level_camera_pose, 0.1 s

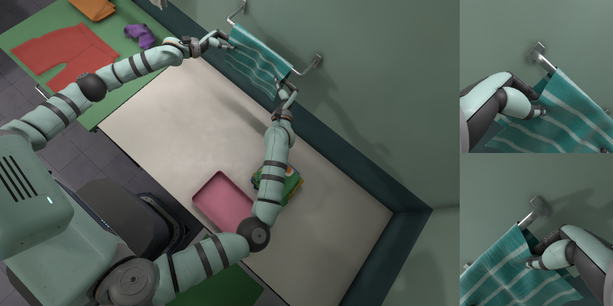R 222 667 472, -45 0 89, 89 0 45, 0, tips 12 33 106, 19 43 106, 3 42 107. L 76 672 597, 95 0 -33, -33 0 -95, 0, tips 10 -33 105, 17 -42 105, 2 -40 105. Base. Camera 1037, 9 95 31, 100 -10 0
R556667368455500589589500545000t500500500i500500500m500500500 L519668399595500467467500405000t500500500i500500500m500500500 B500500500

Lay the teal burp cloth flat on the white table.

Rt505539478i496475486m501486491 Lt508462477i497526484m502513492
